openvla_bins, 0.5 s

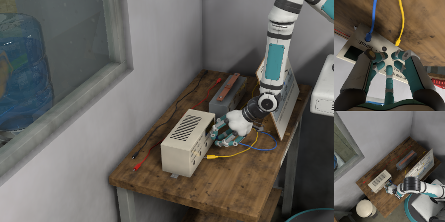R 188 99 1730, -61 55 57, -57 19 -80, 24, tips 0 -20 147, 19 -6 147, 12 16 146, -12 16 146, -19 -6 147. Base. Camera 1069, -5 -86 -51

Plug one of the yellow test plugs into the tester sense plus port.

109 137 131 94 119 155 39 128 128 128 127 128 128 128 128 128 128 128 128 128 128 128 128 128 128
